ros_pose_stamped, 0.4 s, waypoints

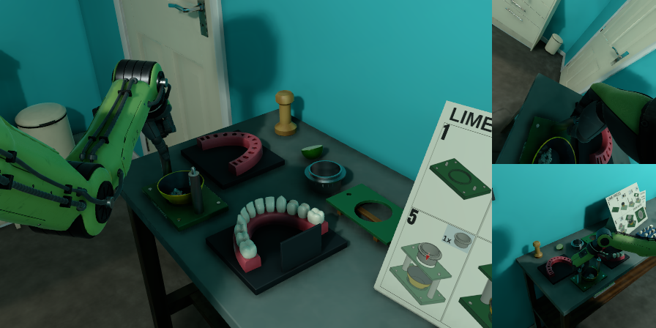R 690 -88 86, 7 -16 -98, 91 42 0, 5, tips 13 32 124, 16 60 125, 6 45 63, -10 42 56. Base. Camera -161 -483 589, 83 22 -51, 22 -97 -7
pose: {position: {x: 0.6900, y: -0.0875, z: 0.0857}, orientation: {x: 0.539, y: 0.838, z: -0.049, w: 0.075}}
gripper: {position: 0.0049}
thumb: {thumb_x: 0.0131, thumb_y: 0.0323, thumb_z: 0.1239}
index: {index_x: 0.0156, index_y: 0.0595, index_z: 0.1255}
middle: {middle_x: 0.0062, middle_y: 0.0448, middle_z: 0.0632}
ring: {ring_x: -0.0099, ring_y: 0.0422, ring_z: 0.0564}
base: {forward: 0.0000, left: 0.0000, turn_left: 0.000}

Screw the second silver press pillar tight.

pose: {position: {x: 0.6903, y: -0.0884, z: 0.0855}, orientation: {x: 0.576, y: 0.815, z: -0.034, w: 0.048}}
gripper: {position: 0.0000}
thumb: {thumb_x: 0.0205, thumb_y: 0.0697, thumb_z: 0.1053}
index: {index_x: 0.0241, index_y: 0.0216, index_z: 0.1036}
middle: {middle_x: 0.0062, middle_y: 0.0448, middle_z: 0.0622}
ring: {ring_x: -0.0099, ring_y: 0.0432, ring_z: 0.0553}
